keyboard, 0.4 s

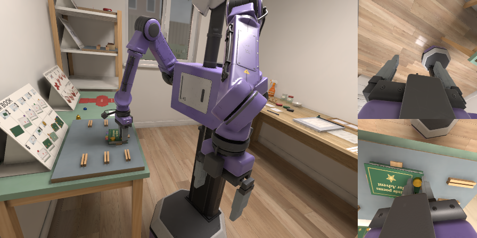R -241 478 843, 0 100 0, 65 0 -76, 24. L 114 298 305, 0 100 0, -62 0 78, 94. Base. Camera 1294, 4 38 92, 99 -10 0

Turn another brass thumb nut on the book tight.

R> r1 e8 x24
